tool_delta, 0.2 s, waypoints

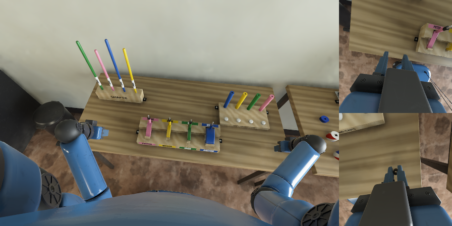R 561 828 289, 3 97 26, 99 -1 -12, 14. L -308 683 317, 4 91 41, 99 0 -11, 40. Base. Camera 872, 0 85 52, 100 0 0

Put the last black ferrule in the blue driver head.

R519448484500501500487 L501500500500502500500 B500500500
